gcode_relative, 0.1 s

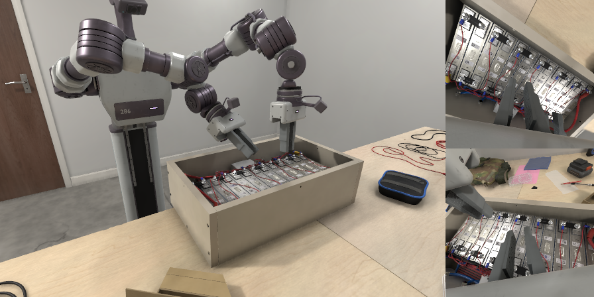R 599 193 182, 74 33 -59, 42 -91 2, 18. L 624 283 181, 11 -4 -99, 25 -96 7, 17. Camera 1075 -174 443, -81 46 -38, 49 87 -1

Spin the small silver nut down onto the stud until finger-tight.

T1 G91 G1 X7.3 Y5.5 Z-3.2 A0.5 B-0.9 C-3.1 S17.9
T2 G91 G1 X8.1 Y-5.7 Z-1.9 A-0.9 B0.0 C-3.9 S16.9
